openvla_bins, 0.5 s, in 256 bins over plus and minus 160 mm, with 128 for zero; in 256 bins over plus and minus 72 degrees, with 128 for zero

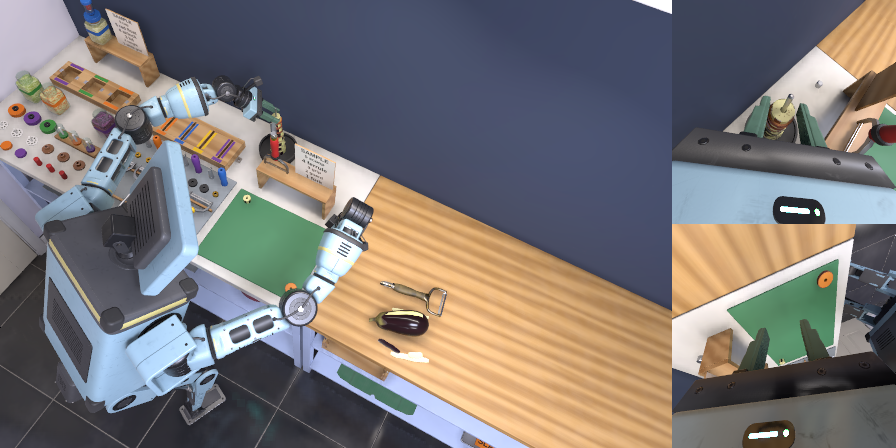R -26 54 1609, -42 41 81, -52 62 -58, 44. L -215 -384 1810, 73 29 62, 6 87 -49, 38. Base. Camera 1612, 5 -49 -87

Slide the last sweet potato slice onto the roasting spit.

128 128 128 128 128 128 102 93 148 96 128 128 128 116 128 128 128
